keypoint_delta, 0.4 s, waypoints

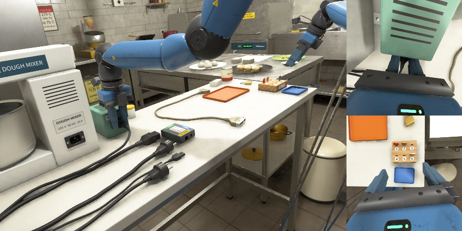R 491 210 1015, -39 86 33, 64 -1 77, 94. L -213 293 722, -6 100 7, 74 0 67, 26. Base. Camera 343, -4 37 93, 99 11 0

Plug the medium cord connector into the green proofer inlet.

R502500499499499500499499500 L504499497515501517482501487 B499500500
